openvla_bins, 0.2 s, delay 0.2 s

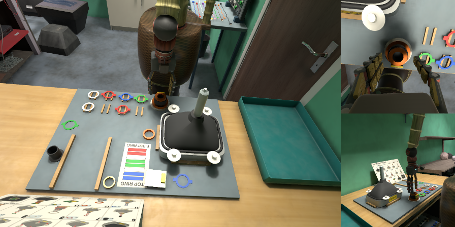R -43 -103 801, -10 65 76, -99 4 -16, 76. Base. Camera 1400, 10 -65 -75

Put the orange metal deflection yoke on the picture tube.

126 137 138 128 132 133 146 128 128 128
